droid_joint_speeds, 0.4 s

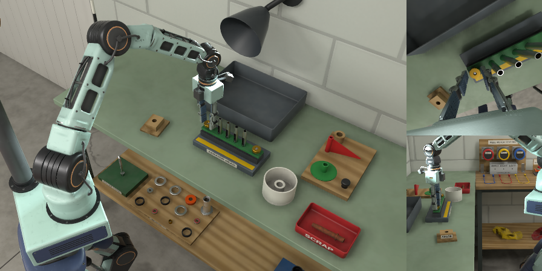R joints -44 48 -32 85 29 55 167, 554 218 895, 0 0 -100, 28 -96 0, 38. Torso joints 353. Base. Camera 45 -849 2025, 29 64 -71, 91 -42 -1

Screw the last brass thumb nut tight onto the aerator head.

[0.20, -0.09, 0.31, 0.02, -0.28, -0.08, -1.19, 0.73, 0.000, 0.000, 0.000, 0.000]
